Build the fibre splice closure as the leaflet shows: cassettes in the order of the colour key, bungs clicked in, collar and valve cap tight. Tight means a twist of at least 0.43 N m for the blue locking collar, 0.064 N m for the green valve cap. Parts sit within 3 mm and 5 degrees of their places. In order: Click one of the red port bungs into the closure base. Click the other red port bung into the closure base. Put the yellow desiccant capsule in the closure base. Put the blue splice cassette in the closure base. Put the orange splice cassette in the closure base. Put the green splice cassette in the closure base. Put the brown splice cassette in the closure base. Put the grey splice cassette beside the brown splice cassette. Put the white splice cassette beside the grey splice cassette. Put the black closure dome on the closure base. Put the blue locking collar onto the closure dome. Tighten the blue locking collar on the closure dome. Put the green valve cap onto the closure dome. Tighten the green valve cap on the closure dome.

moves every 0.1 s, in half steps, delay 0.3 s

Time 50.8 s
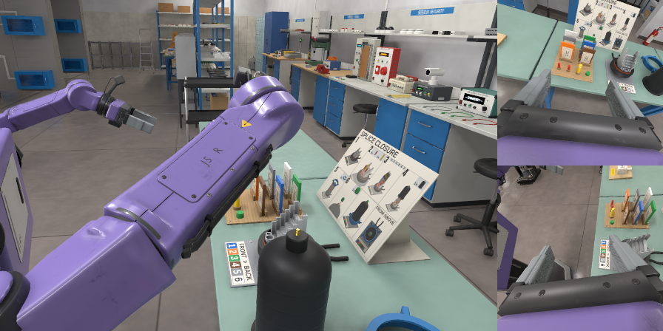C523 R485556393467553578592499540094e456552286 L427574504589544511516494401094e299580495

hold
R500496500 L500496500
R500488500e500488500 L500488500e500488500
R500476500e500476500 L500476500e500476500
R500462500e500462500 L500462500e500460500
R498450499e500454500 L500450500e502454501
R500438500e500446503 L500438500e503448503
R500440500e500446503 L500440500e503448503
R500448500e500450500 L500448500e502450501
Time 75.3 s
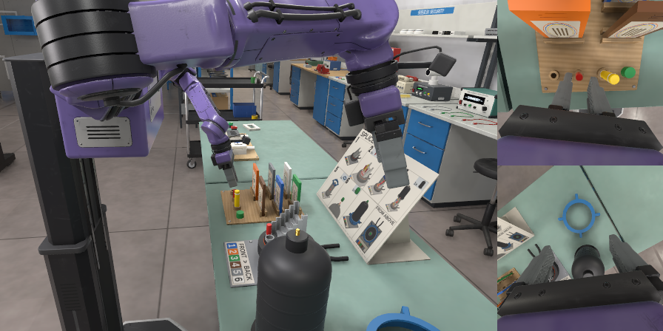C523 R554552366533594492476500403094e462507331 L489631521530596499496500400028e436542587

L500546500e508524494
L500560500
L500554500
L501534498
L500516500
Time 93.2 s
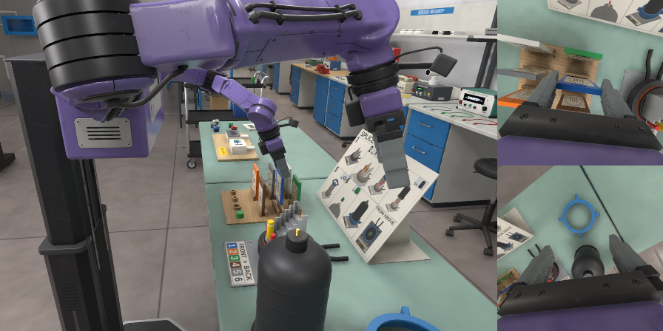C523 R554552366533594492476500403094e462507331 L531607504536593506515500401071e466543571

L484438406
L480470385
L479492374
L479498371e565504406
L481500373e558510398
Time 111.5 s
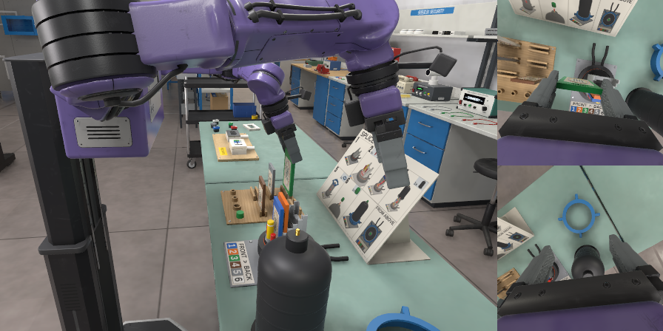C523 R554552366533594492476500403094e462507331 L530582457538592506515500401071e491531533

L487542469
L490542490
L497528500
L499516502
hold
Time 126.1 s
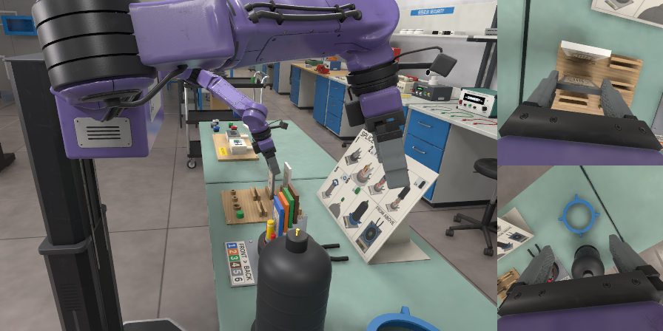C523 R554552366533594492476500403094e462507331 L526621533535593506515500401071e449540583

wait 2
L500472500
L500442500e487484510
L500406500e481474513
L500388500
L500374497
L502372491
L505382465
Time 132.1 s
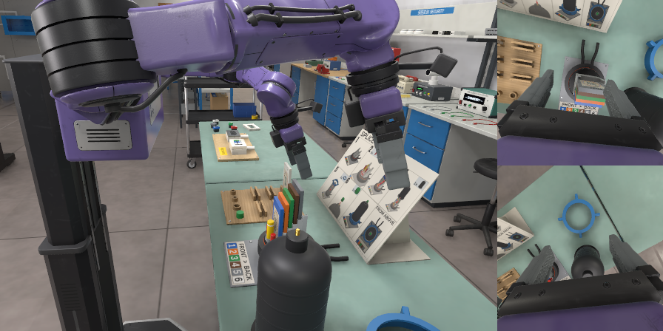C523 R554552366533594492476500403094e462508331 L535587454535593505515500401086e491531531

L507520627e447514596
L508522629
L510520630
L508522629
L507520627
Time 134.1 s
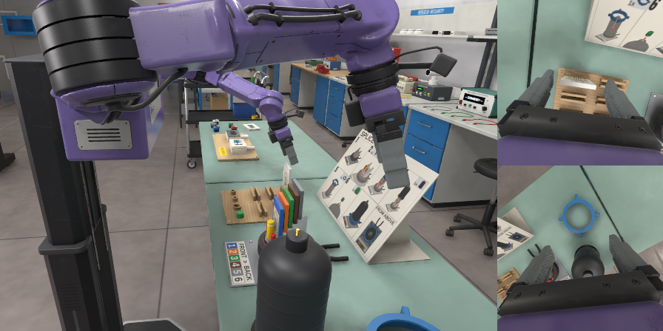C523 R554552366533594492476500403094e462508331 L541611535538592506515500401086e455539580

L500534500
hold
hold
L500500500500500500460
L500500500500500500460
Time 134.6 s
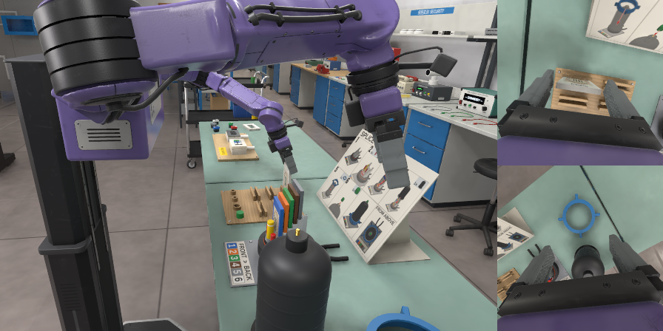C523 R554552366533594492476500403094e462508331 L541621535538592506515500401086e456543579

L500500500500500500460
L500500500500500500490
L500500500500500500490
L500500500500500500490
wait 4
L500470500
L500440500
L500404500
L498386499
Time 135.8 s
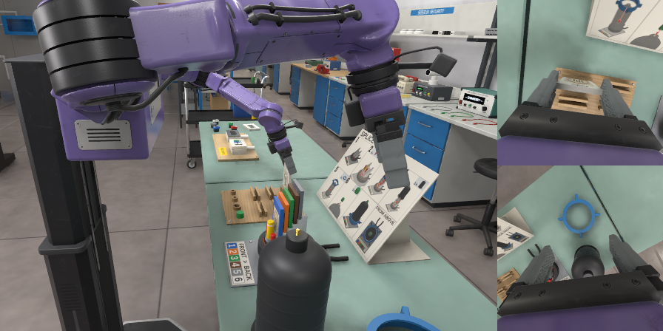C523 R554552366533594492476500403094e462508331 L541621535538592506515500401071e456543579

L498372499
L499368492e494462508
L499380463e515466494
L498400431
L497430397
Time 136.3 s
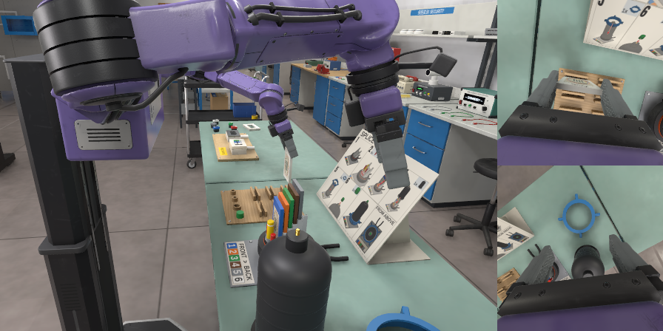C523 R554552366533594492476500403094e462508331 L541600535538592506515500401071e454533582

L497452378
L496468367
L495474364
L494474366
Re498500499 L494474366e575490419
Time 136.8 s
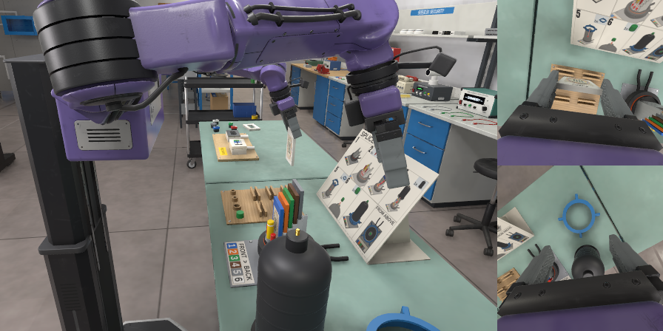C523 R554552366533594492476500403094e462508332 L540583520538592506515500401071e461529577

L496474367
L494474366
L497474365
L495476364
L498484364
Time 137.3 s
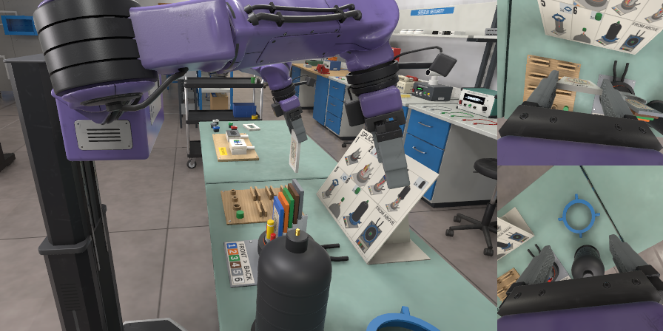C523 R554552366533594492476500403094e462508331 L539577491538592506515500401071e478526561

L500492365
L503502368
L503510373
L497522399498502499500
L489534431
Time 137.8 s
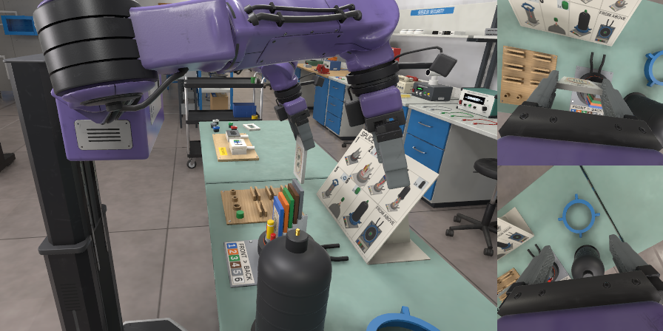C523 R554552366533594492476500403094e462508331 L539573462537593506515500401071e489522538

L487542466
L490544490
L496532499
hold
hold
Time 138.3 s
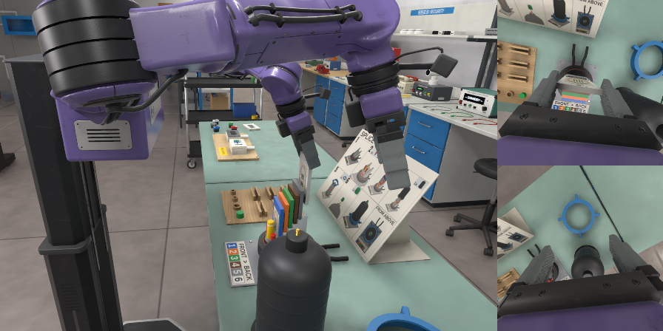C523 R554552366533594492476500403094e462508331 L538578442538592506515500401071e492525519

hold
hold
L500502503
L502508504
L500514503
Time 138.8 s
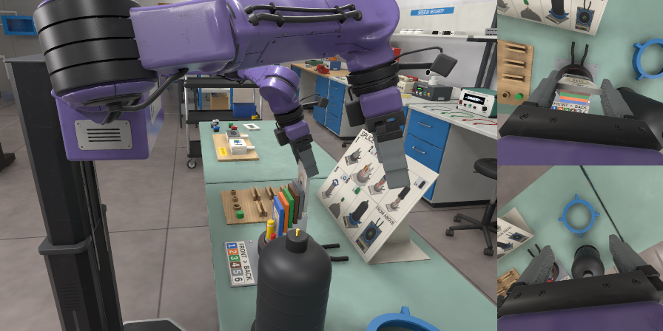C523 R554552366533594492476500403094e462508331 L537582441538592505515500401071e492527519

L499518502
L499514502
hold
hold
hold
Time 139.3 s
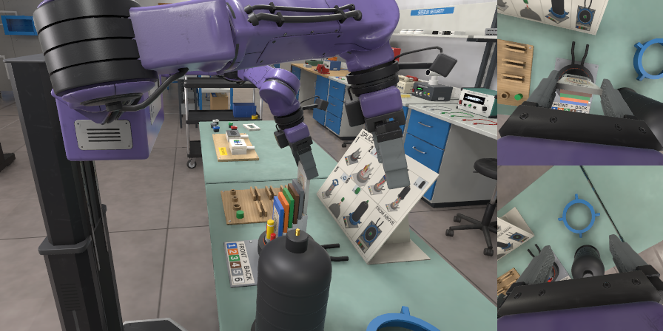C523 R554552366533594492476500403094e462508331 L537585442538592505515500401071e492529519

L500514500
L500528500
L500540500502500501500
L500540500
L499532502
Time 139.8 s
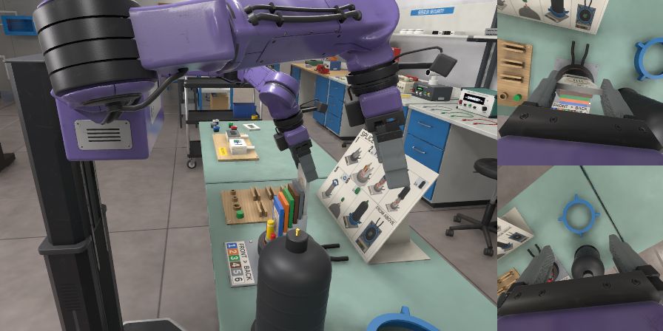C523 R554552366533594492476500403094e462508331 L537587442538592505515500401071e492530519

L499526502500500500510
L499514502500500500509
hold
hold
L500494500
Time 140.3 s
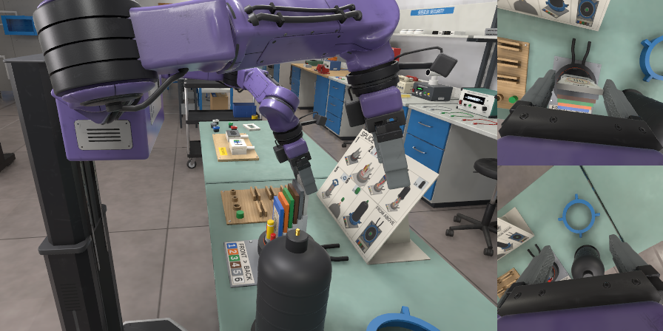C523 R554552366533594492476500403094e462508331 L537594442537593506515500401081e492533519

L500464500e502486501
L500428500e502466504
L500402500e502454504
L500398500e499444504
L497428500e500462500
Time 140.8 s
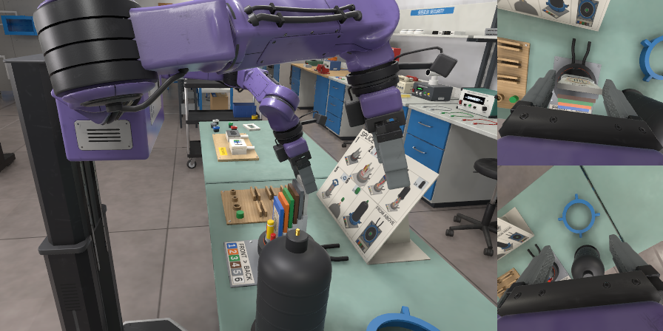C523 R554552366533594492476500403094e462508332 L537589442537593506515500401080e492531519

Le499476502
hold
L502500501
hold
R494502501500498500476 L498498506
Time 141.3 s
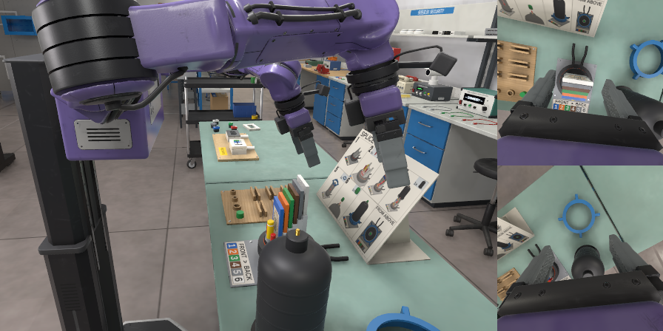C523 R554552366533594492476500403094e462507331 L537575442538593505515500401080e492524519

R465514508500492500500 L485500540494498501500
R432530514500486500500 L472500578487496503500
R405538520500480500500 L462500609483492504500
R396542523500478500500 L456498619482492506500
R394542524500476500500 L455500621484492507500
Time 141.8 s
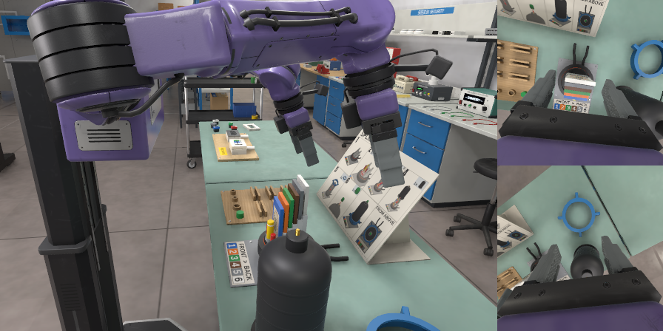C523 R552553366533594493479500402070e461509331 L536575445537593504515499401080e492524521

R395546520500478500500 L457500618484494507500
R398548520499478502500 L457502618485494509500
R403554521499476502500 L459500619484494507500e418528619
R427570520499474502500 L456500619484492507500e406528614
R458582517500476503500 L458500621484492507500
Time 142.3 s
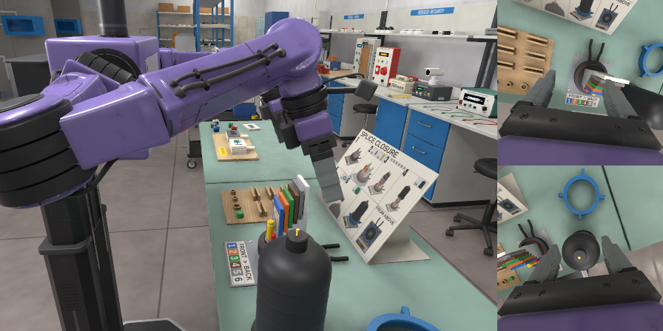C523 R530562371535594498495500400070e447530324 L528575470534594494520486403080e485528550

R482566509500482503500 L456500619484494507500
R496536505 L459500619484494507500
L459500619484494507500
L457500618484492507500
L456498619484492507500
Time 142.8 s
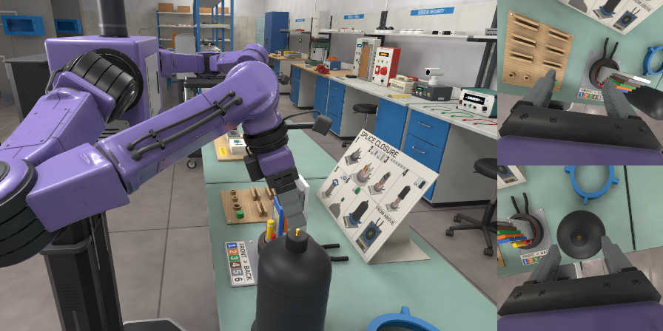C523 R518576374534594504512500401070e434548326 L519575495530594483526475407080e464533575

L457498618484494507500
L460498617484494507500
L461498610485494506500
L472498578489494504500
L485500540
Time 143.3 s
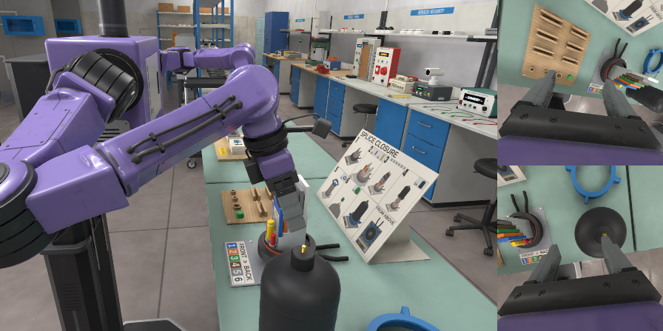C523 R518577375534594504512500401070e434548326 L510574521527592473531465412080e434531589

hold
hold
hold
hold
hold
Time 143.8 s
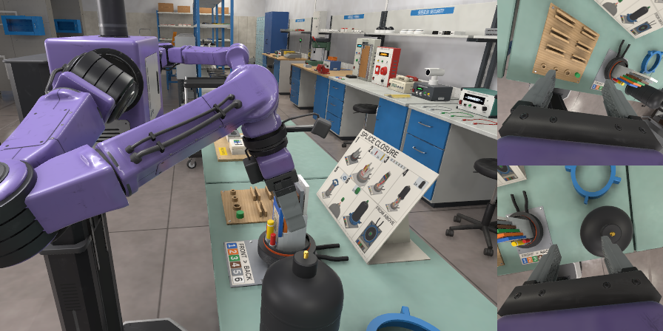C523 R518577375534594504512500401070e434548326 L505574533526591468535460415080e417527590

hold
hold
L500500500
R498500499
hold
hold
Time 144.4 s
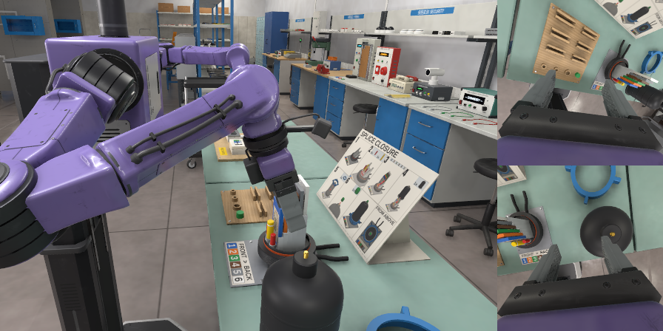C523 R518577375534594504512500401070e434548326 L505574533526591468535460415080e418527591

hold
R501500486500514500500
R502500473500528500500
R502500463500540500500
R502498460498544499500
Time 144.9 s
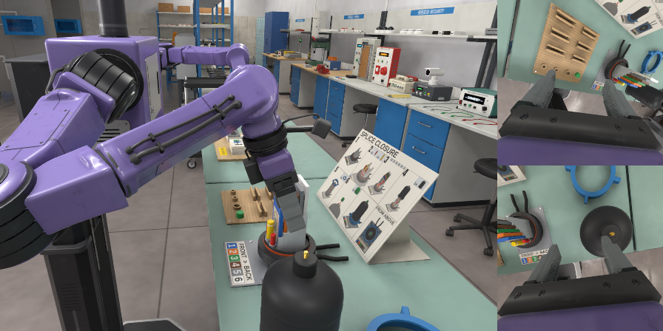C523 R518577375534594504512500401070e433548326 L505574533526591468535460415080e417527591

R502500460499544502500
R503500458499542502500
R503500458500542500500
R501500462498540499500
R499500473498528499500
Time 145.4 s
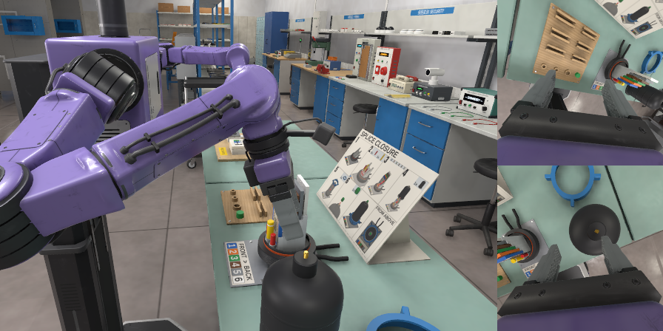C523 R518577368534594495486500401070e432549326 L505574533526591468535461415080e417527591

R499500486
R501498496500504500500
hold
R500500500
R500504500
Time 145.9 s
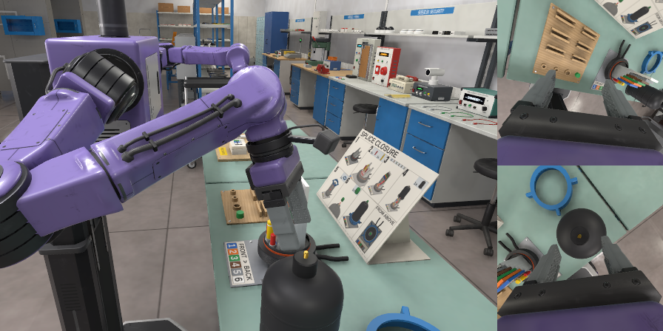C523 R518577360532594487462500407070e432548326 L505574533526591468535461415080e417527591

R504522498
R510544498
R515556497
R515556497
R514546496
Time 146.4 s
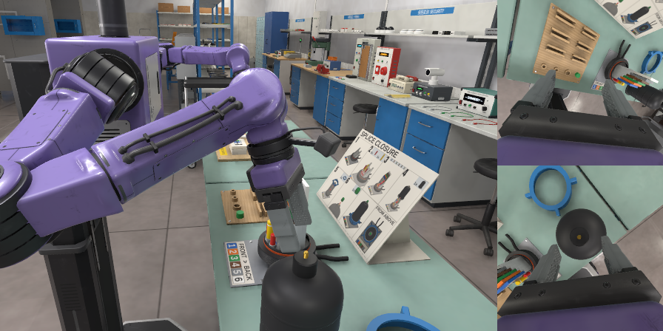C523 R519579360532594487462500407070e432548326 L505574533526591468535461415080e417527591

R512538495
R508524496
hold
R500504500
R500500500500500500460
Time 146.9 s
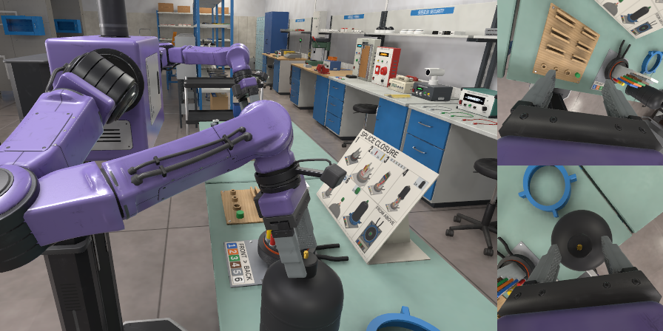C523 R522589359531594487462500407070e432550326 L505574533526591468535461415080e417527591

R499500502500500500460
R500500500500500500460
R500500500500500500461
R500500500
hold
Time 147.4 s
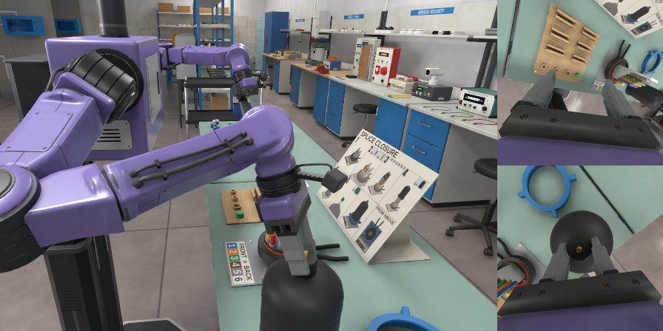C523 R522590359531594487462500408039e432550326 L505574533526591468535461415080e417527591

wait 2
R500462500
R500424503
R501388514500496500500
R503380531498490499500
R504378552500480497500
R506378568500474497500
R506378578500470497500
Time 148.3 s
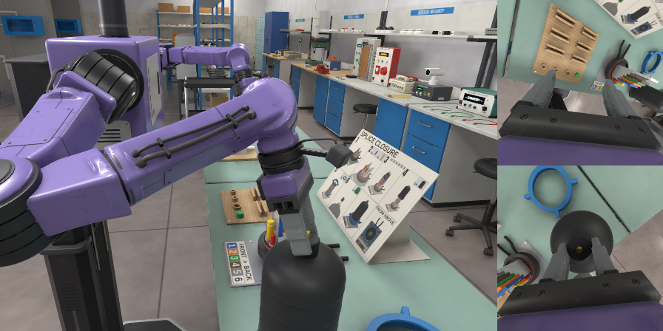C523 R522579360530594488463500407039e435547325 L506574533526591468535461415080e417527590

R506378580497468497500
R505378582497468497500
R505378582497468497500
R505380585500468497500e549398525
R504384586500468497500
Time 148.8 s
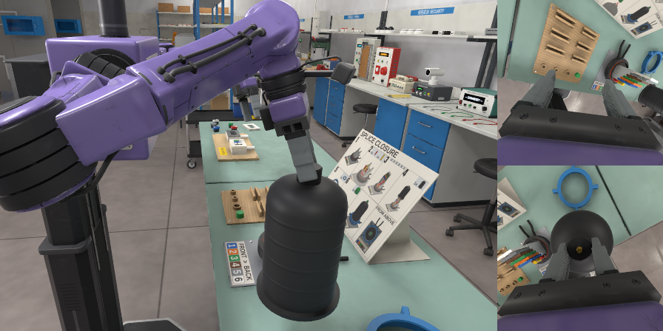C523 R523554375532594494482500402039e446530324 L506574533526591468535461415080e418527590

R505398598500466497500
R507414604500466497500
R506438612500468497500
R505460616500470497500
R504480618500472497500
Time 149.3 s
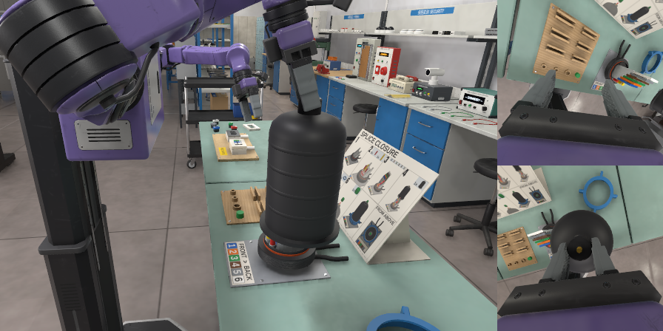C523 R525530393533594502506500400039e457508329 L506574533526591468535461415080e418527590

R504492618498472499500
R505498616498474499500
R507498617498474499500
R506498619501474498500
R504496612501474498500
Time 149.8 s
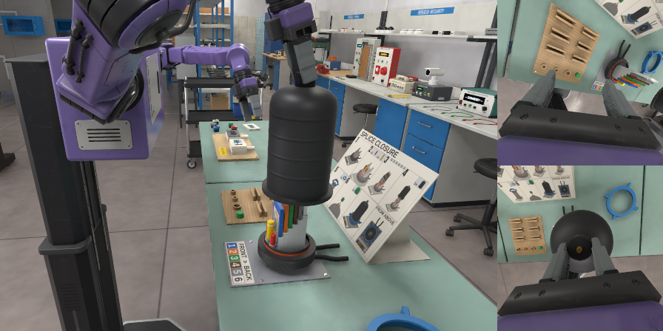C523 R526524418533594509527499404039e468494341 L505574533526591468535461415080e418527590

R502494579501482498500
hold
hold
hold
hold
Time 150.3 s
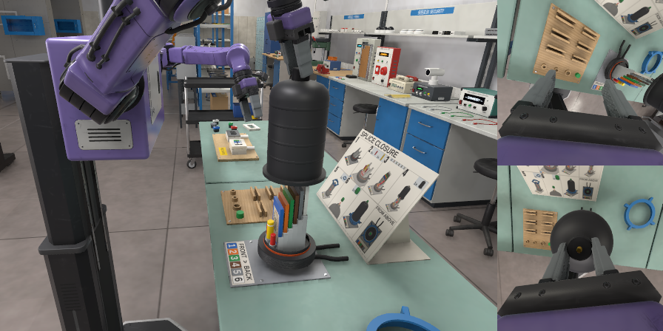C523 R528524440531594514542499409039e478487355 L506574533526591468535461415080e418527590

hold
hold
hold
R499496502
hold
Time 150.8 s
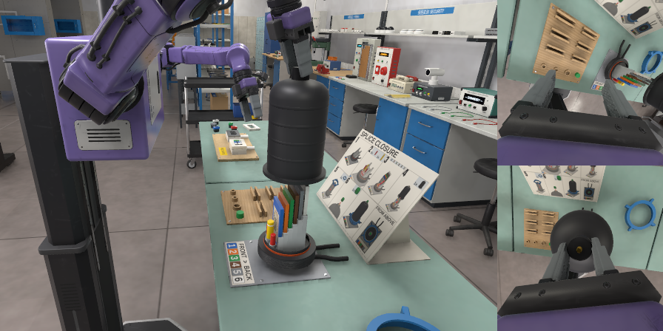C523 R528524440531594514543500410039e479486356 L506574533526591468535461415080e417527590

hold
hold
R499498502
hold
R497510500
R496532499
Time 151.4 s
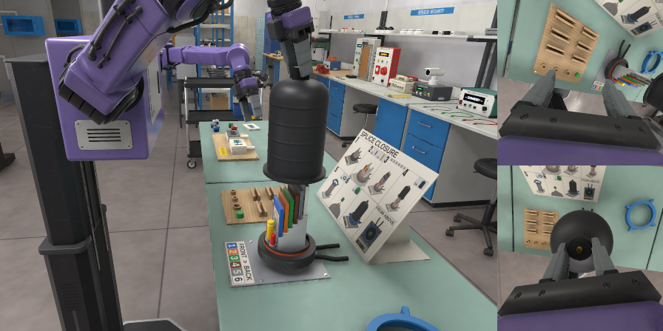C523 R528524440531594514543500410039e479486356 L506574533526591468535461415080e417527591

R496560499
R497584497499500502500
R498596499
R498604499
R497604500
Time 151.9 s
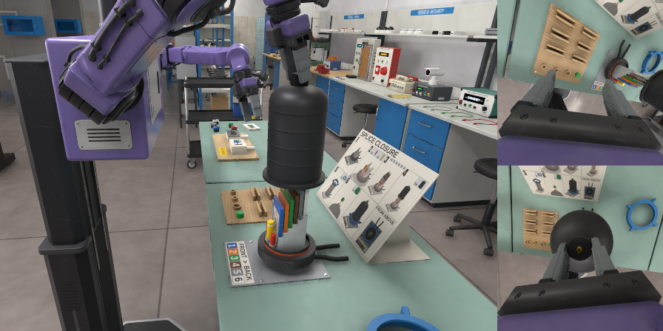C523 R528531441531594514543500410039e480489355 L505574533526591468535461415080e417527591

R497606500
R496598499
R497588497
R497574497
R498562499
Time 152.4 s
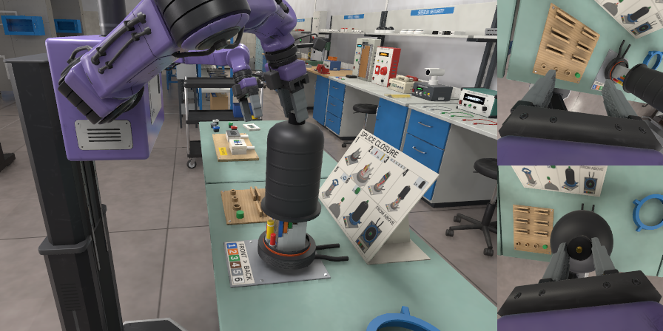C523 R528554441531594514543499410039e485497353 L506574533526591468535461415080e417527591

R497544500
R497524500
hold
hold
hold
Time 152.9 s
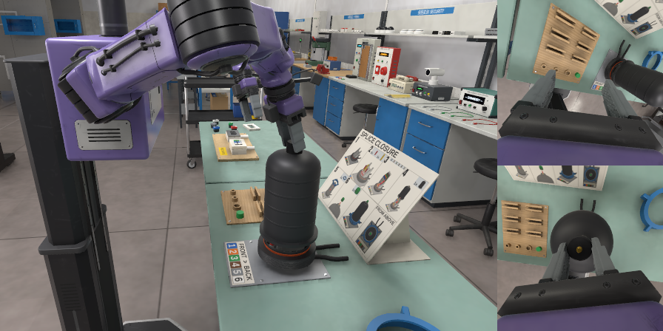C523 R528569441531594514543499410039e487501354 L506574533526591468535461415080e417527591

hold
hold
R498496499
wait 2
R498500499
R498504499
R500512500
R500518500
R500522500
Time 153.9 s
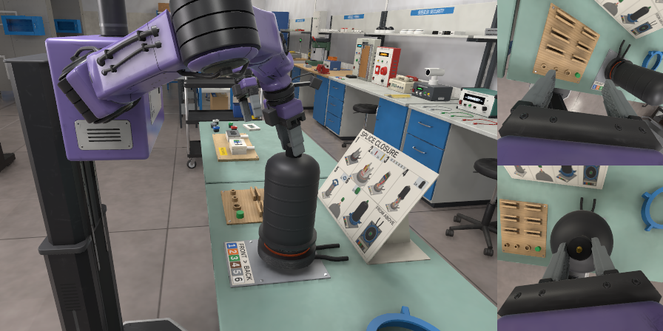C523 R527570440530594514543499410039e488502354 L505574533526591468535461415080e417527591

R498522499
hold
hold
hold
hold
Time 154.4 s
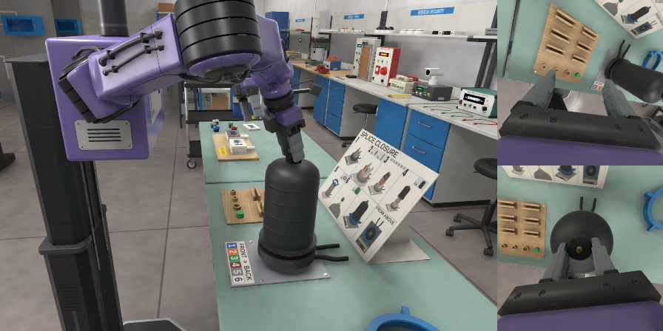C523 R528574440531594514543499410039e488503354 L506574533526591468535461415080e417527591

R500504500
R500512500500500500523
hold
hold
hold
R498498499
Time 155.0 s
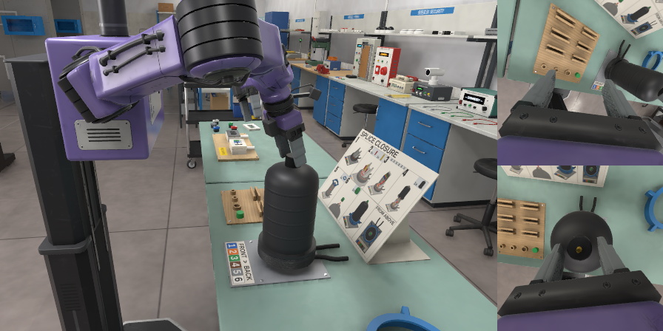C523 R528576440530594514543499410063e489504354 L505574533526591468535461415080e417527591

R493476496
R488452495
R484434492
R484434484
R505456450500508497500
R530480410501518493500
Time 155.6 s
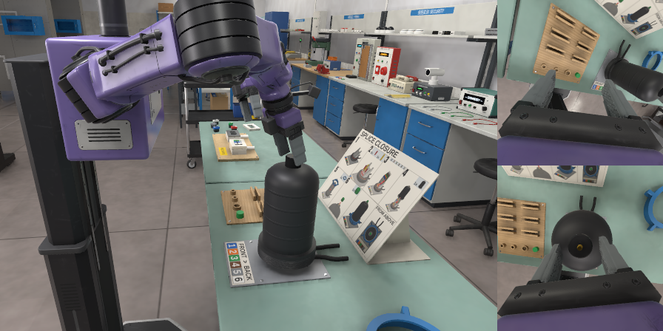C523 R527573440531594514543500410062e488503353 L506574533526591468535461415080e417527591

R548502379500524490500
R554512366502526488484
R553526367502528488500
R553540373500530487500
R549564387499530489500
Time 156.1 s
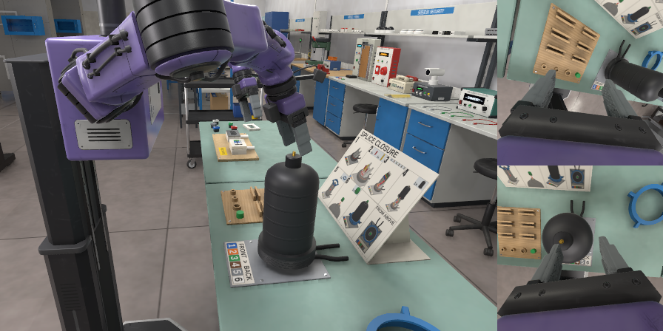C523 R530565425536593511534499406062e475505340 L505574533526591468535460415080e417527591

R547586399497530487500
R540606414499530489500
R535618426500530487500
R532622433500528487500
R531626437500528487500
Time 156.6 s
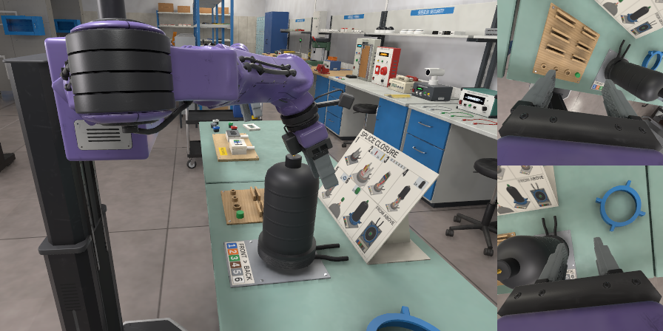C523 R540575401544590505515498401046e467514332 L505574533526591468535460415080e417527591

R530626439499526489500
R531626440500526487500
R530626439500526487500
R530626439502526488500
R527626439502526488500
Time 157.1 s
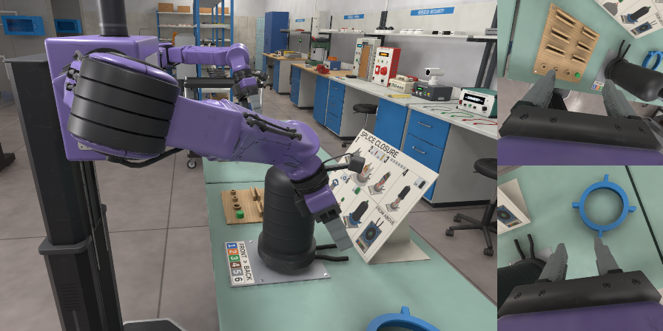C523 R548603385552585493492497400046e469522332 L505574533526591468535461415080e417527591

R527618442502526488500
R517584460
R508544481
R503512497500502497500
R499502502
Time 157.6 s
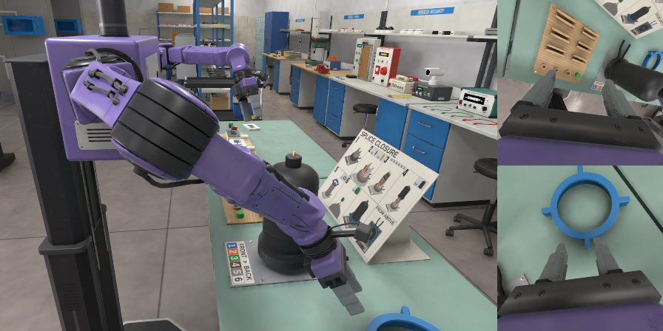C523 R554627373556581484474499403046e476529337 L505574533526591468535461415080e417527591

hold
hold
hold
hold
hold
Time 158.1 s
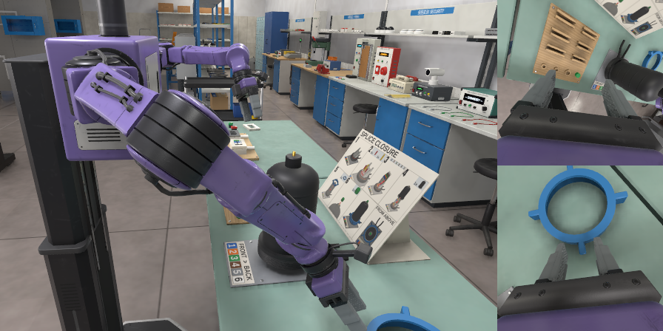C523 R555632371558580482470500405046e478532338 L505574533526591468535460415080e417527590

R502500501
hold
hold
hold
hold
R501526498
